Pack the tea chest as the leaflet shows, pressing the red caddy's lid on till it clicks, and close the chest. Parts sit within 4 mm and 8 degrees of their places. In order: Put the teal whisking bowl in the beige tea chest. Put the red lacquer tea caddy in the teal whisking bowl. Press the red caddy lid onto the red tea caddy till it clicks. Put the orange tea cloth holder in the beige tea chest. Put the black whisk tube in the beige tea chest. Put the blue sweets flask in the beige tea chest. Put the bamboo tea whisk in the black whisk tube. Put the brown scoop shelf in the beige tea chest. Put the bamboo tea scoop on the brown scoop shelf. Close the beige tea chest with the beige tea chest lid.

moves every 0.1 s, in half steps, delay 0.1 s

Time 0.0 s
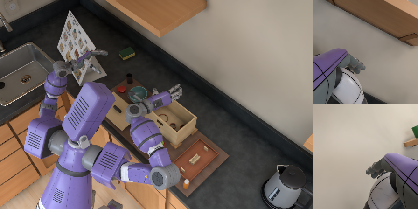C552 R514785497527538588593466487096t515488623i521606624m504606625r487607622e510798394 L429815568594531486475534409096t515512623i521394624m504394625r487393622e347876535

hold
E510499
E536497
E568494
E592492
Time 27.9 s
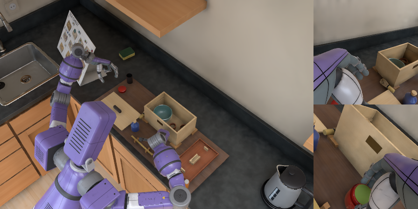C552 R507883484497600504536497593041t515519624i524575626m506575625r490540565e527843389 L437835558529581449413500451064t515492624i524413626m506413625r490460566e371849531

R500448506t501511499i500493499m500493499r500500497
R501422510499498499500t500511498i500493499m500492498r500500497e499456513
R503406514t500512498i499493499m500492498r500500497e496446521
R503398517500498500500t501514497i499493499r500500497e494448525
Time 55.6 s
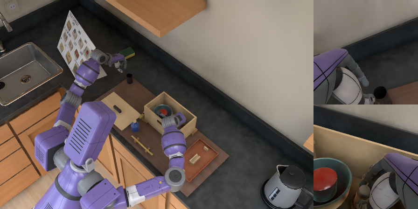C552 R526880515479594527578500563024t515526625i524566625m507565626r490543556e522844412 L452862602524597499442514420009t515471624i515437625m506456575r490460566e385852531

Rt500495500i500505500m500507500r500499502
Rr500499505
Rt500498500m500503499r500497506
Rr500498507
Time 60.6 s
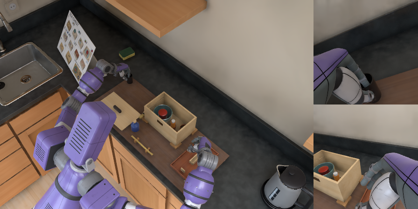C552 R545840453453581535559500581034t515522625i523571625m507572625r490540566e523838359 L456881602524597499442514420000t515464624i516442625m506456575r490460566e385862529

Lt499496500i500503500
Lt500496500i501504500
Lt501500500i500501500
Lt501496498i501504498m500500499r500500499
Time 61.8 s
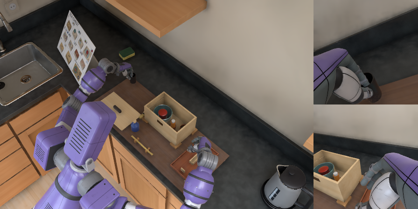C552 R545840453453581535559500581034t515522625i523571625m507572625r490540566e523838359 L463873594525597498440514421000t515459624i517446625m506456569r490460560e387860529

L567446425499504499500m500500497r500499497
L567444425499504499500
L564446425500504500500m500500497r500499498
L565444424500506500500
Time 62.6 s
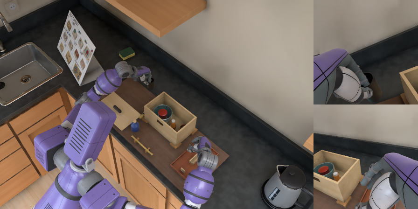C552 R545840453453581535559500581034t515522625i523571625m507572625r490540566e523838359 L492849562525597497436514425000t515459624i517446625m506456563r490457556e407851527

L571470418500506500500
L574482418500504500500
L574494418499504499500
L575500414499506499500
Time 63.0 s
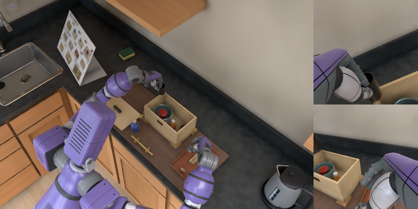C552 R545840453453581535559500581034t515522625i523571625m507572625r490540566e523838359 L507842545524597496433514427000t515459624i517446625m506455563r490457556e421846522

L574508415e555488462
L575508414500504500500e554486458
L574508415501506499500e555486454
L572506417
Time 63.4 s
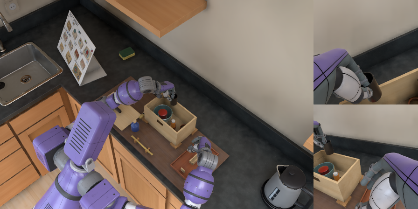C552 R545840453453581535559500581034t515522625i523571625m507572625r490540566e523838359 L524843526524597495431514429000t515459624i517446625m506455563r490457556e433843513

L564506425500504500500
L547506448500504500500
L530502468e518484479
L510500487
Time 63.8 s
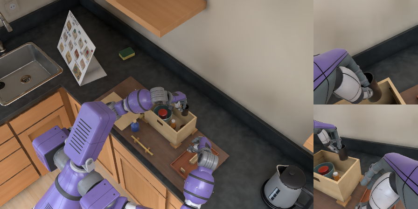C552 R545840453453581535559500581034t515522625i523571625m507572625r490540566e523838359 L537844511524597494428514432000t515459624i517446625m506455563r490457556e444840503

hold
hold
hold
L499522501499500501500
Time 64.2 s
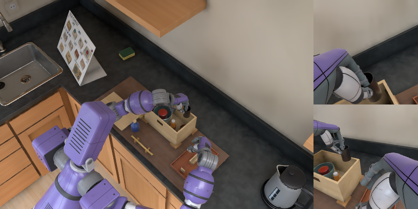C552 R545840453453581535559500581034t515522625i523571625m507572625r490540566e523838359 L539844509524597494428514432000t515459624i517446625m506455563r490457556e444839502

L497546503
L497568503500500503500
L499576501
L500584500
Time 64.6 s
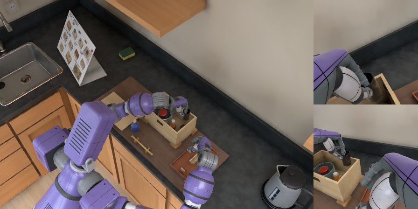C552 R545840453453581535559500581034t515522625i523571625m507572625r490540566e523838359 L538853509523597494428513432000t515459624i517446625m506455563r490457556e443845503

L500586500
L499576501t502490497e484542507
L500562500
L500544500
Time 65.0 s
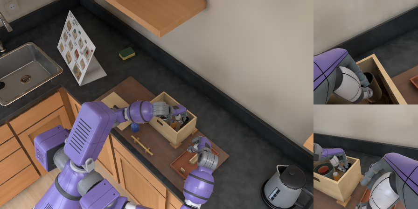C552 R545840453453581535559500581034t515522625i523571625m507572625r490540566e523838359 L538870509523597494428513432000t515459624i517446625m506455563r490457556e440856505

L500532500
L500524500
L499522499
L500512500
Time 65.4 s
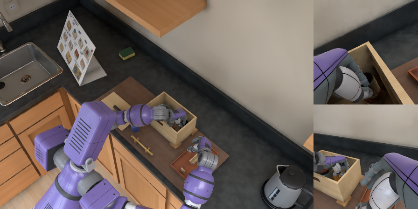C552 R545840453453581535559500581034t515522625i523571625m507572625r490540566e523838359 L538878509523597494428513432000t516459624i517446625m506455563r490457556e438861505

hold
L500502500
hold
Lt501492497i500507497
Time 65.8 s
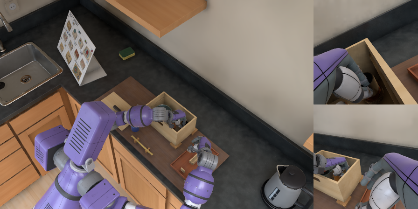C552 R545840453453581535559500581034t515522625i523571625m507572625r490540566e523838359 L538880509523597494428513432000t516459624i517446625m506455563r490457556e438862505

Lt500497499i500502499
Lt500501500i500499500
Li501499500
Lt500502500i500499500
Lt500503500i500498500
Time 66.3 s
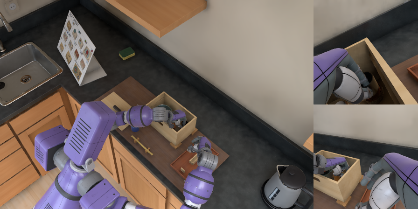C552 R545840453453581535559500581034t515522625i523571625m507572625r490540566e523838359 L538880509523597494428513432000t516460624i517444625m507455563r490457556e438862505

Lt500508500i499494500m500500502r500501501
Lr500501505
Li499497500m500501507r500503506
Lm500501504r500502507
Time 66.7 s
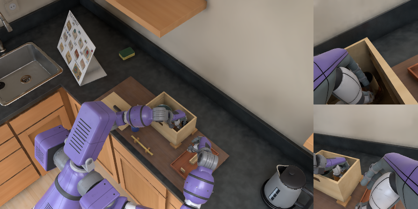C552 R545840453453581535559500581034t515522625i523571625m507572625r490540566e523838359 L538880509523597494428513432005t515467624i516439625m507455565r490458559e438862505

L500494500m500501506r500501505
L500472500m500500505
L500444500m500500505r500500502
L500416500
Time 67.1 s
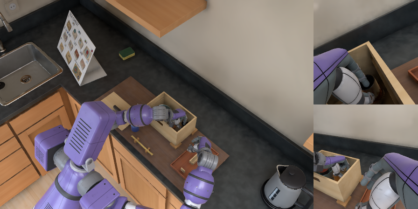C552 R545840453453581535559500581034t515522625i523571625m507572625r490540566e523838359 L538876509523597494428513432006t515468624i516439625m507457572r490460565e439860505

L493400501497500500500
L466410508493502499500e489458523
L438428517490508496500e460484545
L411462526486510494500e435518559
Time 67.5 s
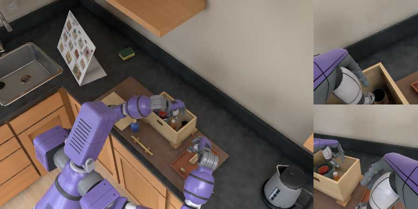C552 R545840453452581535559500581034t515522625i523571625m507572625r490540566e523838359 L533857510524597491427511432006t515468624i516439625m507457574r490460566e440851506

L395490528480512494500
L387504531479512493500
L387506531479514493500
L387508531480514494500
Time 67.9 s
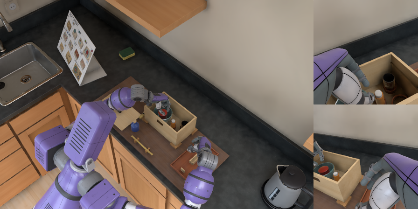C552 R545840453452581535559500581034t515522625i523571625m507572625r490540566e523838359 L511853516528593476422508437006t515468624i516439625m507457574r490460566e423858518

L388510529480514494500
L385514529477514494500
L385518529477514494500
L390522531480512494500
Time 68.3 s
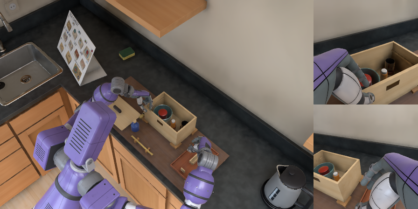C552 R545840453452581535559500581034t515522625i523571625m507572625r490540566e523838359 L488855521530587460417503445006t515468624i516439625m507457574r490460566e403867525

L395526528480512494500
L416526521484510496500
L443520514489508497500
L469512508
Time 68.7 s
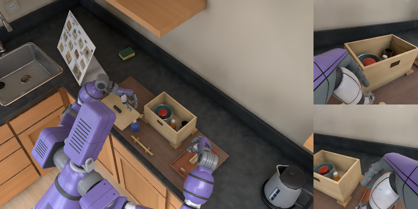C552 R545840453453581535559500581034t515522625i523571625m507572625r490540566e523838359 L468860525530580448413501451006t515468624i516439625m507457574r490460566e383875524

hold
hold
hold
L507518490t499507500i499493500
L513534479t499511500i499489500
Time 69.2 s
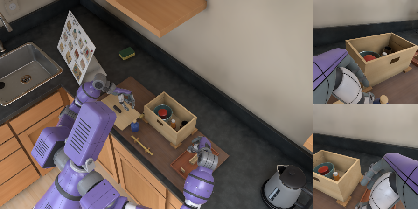C552 R545840453453581535559500581034t515522625i523571625m507572625r490540566e523838359 L465860526530579446412500452006t515468624i516439625m507457574r490460566e379876524

L514542472t500509500
L516540470
L516538473
L514538475
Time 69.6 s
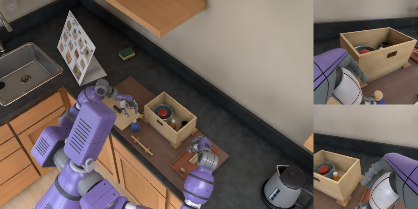C552 R545840453453581535559500581034t515522625i523571625m507572625r490540566e523838359 L468868521530579446412500452021t515478624i515428625m507456574r490460566e378881521

L511536477
L511532480
L507518487
hold
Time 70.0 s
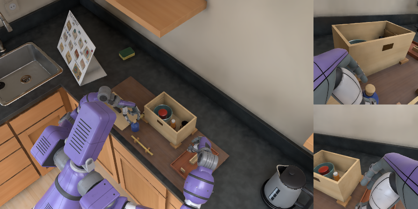C552 R545840453453581535559500581034t515522625i523571625m507572625r490540566e523838359 L471876516530579446412500452022t515478624i515428625m507456574r490460566e378885518

hold
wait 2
Lt500497500i500502500
Lt500492500i500507500
Lt500488500i501511500
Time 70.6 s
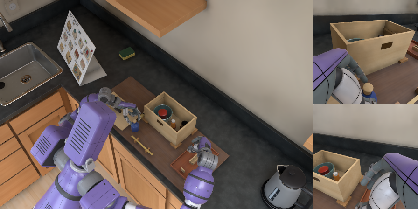C552 R545840453453581535559500581034t515522625i523571625m507572625r490540566e523838359 L471877515530579446412500452019t515477624i515429625m507456574r490460566e378886518

Li501511500
Lt500497499i500503499r500500499
Lt501494498i501505498m500500497r500500497
L503496500t501490497i501508497
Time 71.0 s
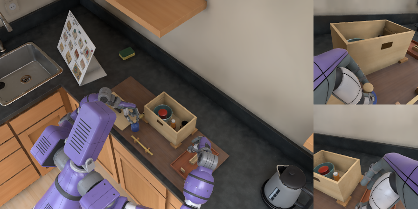C552 R545840453453581535559500581034t515522625i523571625m507572625r490540566e523838359 L471877515530579446412500452007t515469624i516438625m507456574r490460566e378886518

L510474499500502500500m500500497r500500497
L518450496500504500500i501509498m500500497r500500497
L534428492500506500500m500500497
L548416489500508500500t501492498i501508498m500500497r500500497
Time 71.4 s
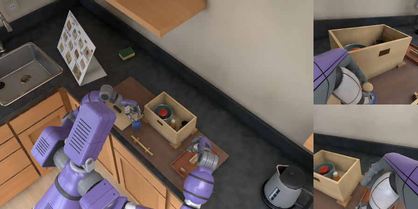C552 R545840453453581535559500581034t515522625i523571625m507572625r490540566e523838359 L474870515528579446411500454005t515467624i516439625m507456570r490460561e382883520

L555408488500510500500t501491497i501509497m500500497
L557408486500510500500m500500497r500499497
L558412485500510500500t501490497i502510497m500500497
L565416483500512500500m500500497r500499498
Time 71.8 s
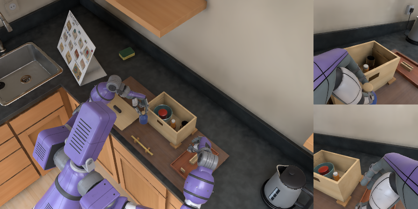C552 R545840453453581535559500581034t515522625i523571625m507572625r490540566e523838359 L486850512524579443408499460005t515467624i516439625m507456566r490459558e400871524

L579434481500514500500
L591454478500516497500i501509497m500499498r500499499
L599478475500516497500
L605496475501516499500
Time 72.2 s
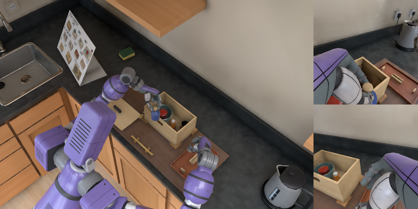C552 R545840453453581535559500581034t515522625i523571625m507572625r490540566e523838359 L503838508517579441404500471005t515467624i516439625m507455563r490458557e418856522

L603508476501516499500
L599510478500516497500
L579510483499512499500
L552508488501506499500
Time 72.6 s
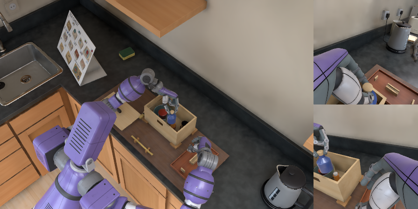C552 R545840453453581535559500581034t515522625i523571625m507572625r490540566e523838359 L524839502510578439401499484005t515467624i516439625m507455563r490458556e435844511

L528504494501502499500
L508502500
hold
hold
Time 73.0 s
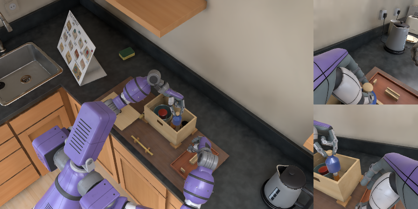C552 R545840453453581535559500581034t515522625i523571625m507572625r490540566e523838359 L529839501508579439401500486005t515467624i516439625m507455563r490458556e441839506

hold
hold
L500522500499500499500
L499546501497500497500
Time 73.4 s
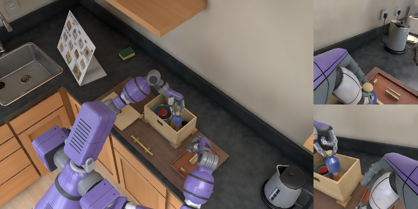C552 R545840453453581535559500581034t515522625i523571625m507572625r490540566e523838359 L529840501509579439401500485005t515467624i516439625m507455563r490458556e440839506

L499566501497500497500
L500576500
L500584500
L500582500
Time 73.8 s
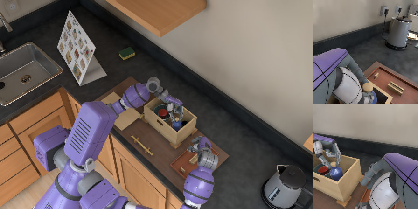C552 R545840453453581535559500581034t515522625i523571625m507572625r490540566e523838359 L529855501510578438401501485005t515467624i516439625m507455563r490458556e438851508

L499572499
L499560499
L500544500
L501530501
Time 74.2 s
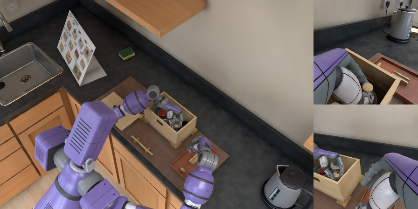C552 R545840453453581535559500581034t515522625i523571625m507572625r490540566e523838359 L529870501510578438401501486005t515467624i516439625m507455563r490458556e435862508

L500524500
L500522500
L499512501
hold
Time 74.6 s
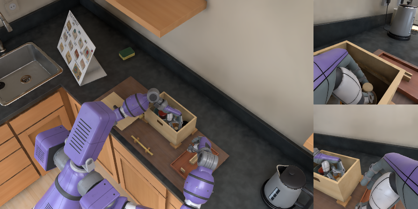C552 R545840453453581535559500581034t515522625i523571625m507572625r490540566e523838359 L529875501510578438401501485005t515467624i516439625m507455563r490458556e435865507

hold
L500500500
Lt501492498i501507498r500499499
Lt500497499i500502499r500499500
Lt500501500i500499500r500501500
Li500499500r500501501
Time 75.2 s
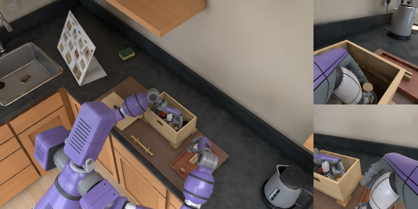C552 R545840453453581535559500581034t515522625i523571625m507572625r490540566e523838359 L529875501510578438401501485006t515467624i515438625m507455563r490457556e434865507

Lt500502500i500499500
Lt500503500i500498500
Lt500504500i500497500
Lm500500501
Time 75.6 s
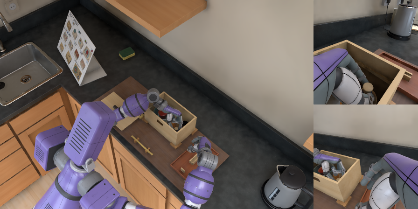C552 R545840453453581535559500581034t515522625i523571625m507572625r490540566e523838359 L529875501510578438401501485009t515470624i515436625m507455563r490458557e434865507

Lt500503500i500498500m500501505r500501504
Li500498500m500502507r500501505
L500498503m499502507r500501506
L499478513m499500503r500501505
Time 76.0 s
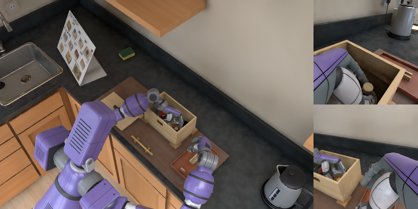C552 R545840453453581535559500581034t515522625i523571625m507572625r490540566e523838359 L529875501510578438401501485014t515473624i515433625m507456567r490459560e434865507

L496452524m500500502r500501504
L491420523504502499500m500500502e504442516
L486402514511504497500t501501501m500500502r500500501e503436517
L473412507521510496500m500500502e494448517
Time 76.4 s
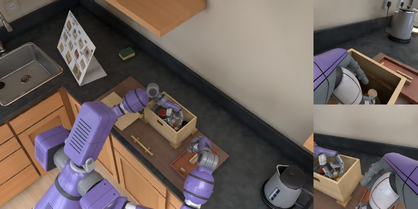C552 R545840453453581535559500581034t515522625i523571625m507572625r490540566e523838359 L528865505510578439401502486014t515474624i515432625m506457571r490460565e435858509

L463430508530514493500m500499502
L458444511534514492500
L456452513534516492500
L455452511534516492500
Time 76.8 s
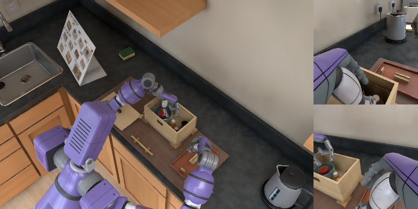C552 R545840453452581535559500581034t515522625i523571625m507572625r490540566e523838359 L521849508510589454400508495016t515475625i515432625m506457573r490460566e433850513

L456458510534516492500
L456466510534516492500
L456474510534516492500
L456492510533516493500
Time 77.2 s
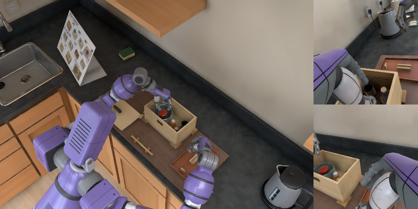C552 R545840453452581535559500581034t515522625i523571625m507572625r490540566e523838359 L511840511512597478402514510016t515475625i515432625m506457574r490460566e427846518

L458508511533516493500
L455524511534516492500
L455536511534516492500
L455548511533514493500
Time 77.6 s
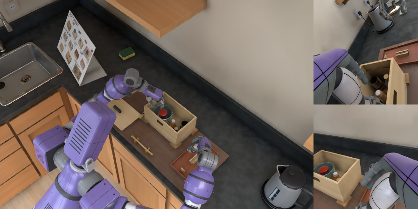C552 R545840453452581535559500581034t515522625i523571625m507572625r490540566e523838359 L502841514517599502405516526016t515475625i515432625m506457574r490460566e419849522

L456556510533514493500
L456558510534516492500
L455558511534516492500
L453560513534516492500
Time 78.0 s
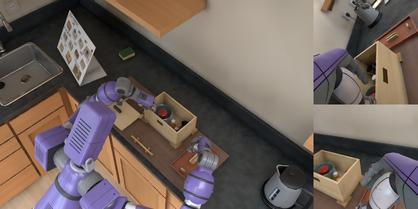C552 R545840453452581535559500581034t515522625i523571625m507572625r490540566e523838359 L493853517524594524409513540016t515475625i515432625m506457574r490460566e407859526

L456560513533516493500
L456560513533516493500
L453562513534516492500
L455560511533514490500
